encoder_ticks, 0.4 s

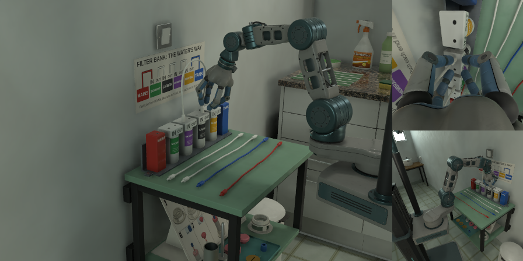R joints -27 22 16 93 -13 50 -137, 679 174 182, 33 18 -93, -86 46 -22, 31, tips 0 -25 158, 26 0 158, 0 25 157, -25 0 157. Torso joints 528. Camera -655 1367 719, 72 -61 -34, -65 -76 1
1738,2301,2228,3107,1896,2614,490,31,0,-25,158,26,0,158,0,25,157,-25,0,157,528

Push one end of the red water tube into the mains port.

1710,2346,2071,3294,1800,2620,743,31,0,-25,158,26,0,158,0,25,157,-25,0,158,528
